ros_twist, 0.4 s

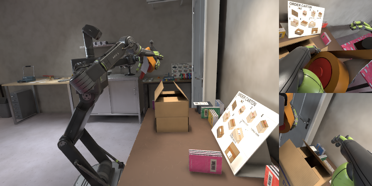R 447 -211 448, 16 40 -90, 79 50 36, 96, tips 15 -37 106, 21 130 107, 4 130 108, -13 131 104, -31 125 83. L 446 59 447, -62 -68 -40, -79 57 24, 96, tips 15 4 124, 21 -114 118, 4 -112 122, -13 -110 120, -29 -103 103. Base. Camera 452 -1225 528, -7 97 -23, 100 6 -7

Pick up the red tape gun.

right_twist: {linear: {x: -0.123, y: 0.186, z: 0.064}, angular: {x: -0.22, y: -0.40, z: 0.54}}
right_gripper: {position: 0.096}
right_thumb: {thumb_x: 0.000, thumb_y: 0.000, thumb_z: 0.000}
right_index: {index_x: 0.000, index_y: 0.000, index_z: 0.000}
right_middle: {middle_x: 0.000, middle_y: 0.000, middle_z: 0.000}
right_ring: {ring_x: 0.000, ring_y: 0.000, ring_z: 0.000}
right_little: {little_x: 0.000, little_y: 0.000, little_z: 0.000}
left_twist: {linear: {x: 0.071, y: -0.040, z: 0.038}, angular: {x: -0.16, y: 0.53, z: 0.44}}
left_gripper: {position: 0.087}
left_thumb: {thumb_x: 0.000, thumb_y: 0.000, thumb_z: 0.000}
left_index: {index_x: 0.000, index_y: 0.000, index_z: 0.000}
left_middle: {middle_x: 0.000, middle_y: 0.000, middle_z: 0.000}
left_ring: {ring_x: 0.000, ring_y: 0.000, ring_z: 0.000}
left_little: {little_x: 0.000, little_y: 0.000, little_z: 0.000}
cmd_vel: {linear: {x: 0.000, y: 0.000}, angular: {z: 0.000}}
